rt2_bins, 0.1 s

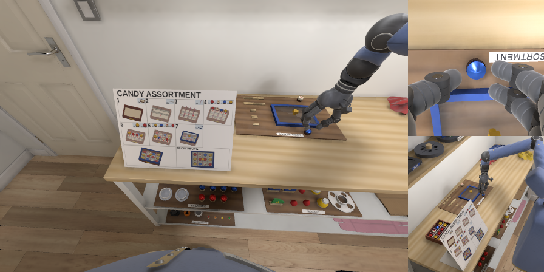R 689 -422 66, 0 8 -100, 2 100 8, 33, tips 0 -29 177, 15 27 178, -15 27 179. Base. Camera 133 2 555, 66 8 -74, 11 -99 -1

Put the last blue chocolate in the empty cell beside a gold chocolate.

0 128 128 126 128 128 128 199 128 128 128 128 128 128 128 128 128 128 128 128
